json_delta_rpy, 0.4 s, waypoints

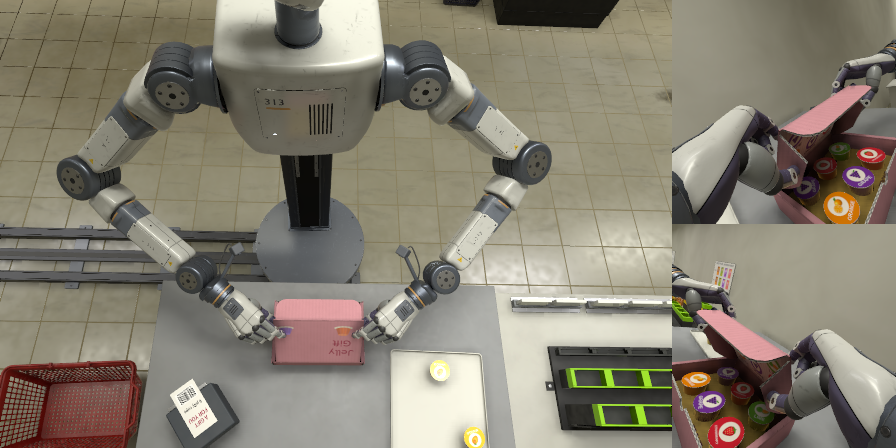R 462 -74 943, 25 62 -74, 70 41 58, 21, tips 16 22 124, 15 71 125, 6 44 74, -10 40 66, -21 39 59. L 470 120 942, 19 -65 -74, -66 47 -58, 18, tips 16 -24 124, 15 -71 125, 6 -43 73, -10 -40 65, -21 -39 59. Base. Camera 635 17 1987, -38 5 -92, 4 100 4

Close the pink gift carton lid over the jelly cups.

{"right": {"position": {"x": -19.1, "y": -3.4, "z": -24.9}, "rotation": {"roll": -1.5, "pitch": -10.3, "yaw": -1.5}, "grip": 0.21, "thumb": {"thumb_x": 0.1, "thumb_y": 0.4, "thumb_z": 0.8}, "index": {"index_x": -0.3, "index_y": -0.2, "index_z": -0.5}, "middle": {"middle_x": -0.1, "middle_y": 0.0, "middle_z": 0.1}, "ring": {"ring_x": 0.0, "ring_y": 0.1, "ring_z": 0.6}, "little": {"little_x": 0.6, "little_y": -0.5, "little_z": 0.1}}, "left": {"position": {"x": -18.5, "y": 4.6, "z": -25.2}, "rotation": {"roll": 0.5, "pitch": -10.5, "yaw": 1.7}, "grip": 0.01, "thumb": {"thumb_x": 0.2, "thumb_y": -5.2, "thumb_z": -0.9}, "index": {"index_x": 0.9, "index_y": 6.5, "index_z": -1.1}, "middle": {"middle_x": 0.0, "middle_y": 0.0, "middle_z": -4.3}, "ring": {"ring_x": 0.0, "ring_y": 0.1, "ring_z": -4.3}, "little": {"little_x": 0.1, "little_y": 0.0, "little_z": -4.2}}}
